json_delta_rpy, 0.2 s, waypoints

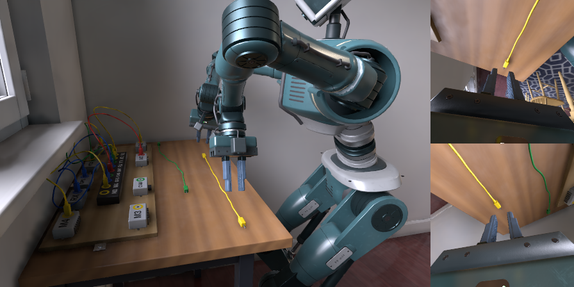R 406 -167 843, 14 -46 -88, 99 1 15, 23. L 305 226 843, -4 44 -90, -95 -31 -11, 23. Base. Camera 342 861 1155, 2 -95 -30, -100 -2 0

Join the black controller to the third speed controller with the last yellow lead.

{"right": {"position": {"x": -4.8, "y": -1.4, "z": -17.3}, "rotation": {"roll": -4.3, "pitch": 4.7, "yaw": 6.3}}, "left": {"position": {"x": -8.7, "y": 4.0, "z": -19.5}, "rotation": {"roll": 4.2, "pitch": 4.7, "yaw": -4.3}}, "base": {"forward": -0.1, "left": 0.0, "turn_left": 0.0}}
